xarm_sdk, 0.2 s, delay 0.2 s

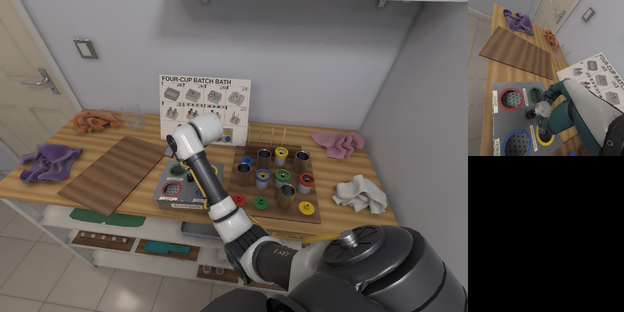R 550 -228 165, 1 1 -100, 99 13 1, 30, tips 15 24 124, 24 70 125, 5 70 125, -10 42 56, -22 42 51. Base. Head -37 45. Camera 57 -53 695, 57 -43 -70, -60 -80 0
arm.set_servo_cartesian([549.7, -227.7, 165.3, 179.5, -0.6, 97.7])
arm.set_gripper_position(269)
arm.move_thumb(15.0, 24.4, 124.1)
arm.move_index(24.5, 69.8, 125.4)
arm.move_middle(5.5, 69.8, 124.8)
arm.move_ring(-10.4, 42.5, 56.0)
arm.move_little(-22.0, 41.9, 51.1)
base.move(0.0, 0.0, 0.0)
head.move(-37.1, 44.6)

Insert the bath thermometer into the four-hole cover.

arm.set_servo_cartesian([549.3, -227.9, 122.9, 179.5, -0.6, 97.7])
arm.set_gripper_position(139)
arm.move_thumb(16.1, 40.9, 120.1)
arm.move_index(22.8, 60.4, 123.3)
arm.move_middle(6.5, 62.8, 122.8)
arm.move_ring(-10.5, 42.7, 55.8)
arm.move_little(-21.4, 41.5, 51.1)
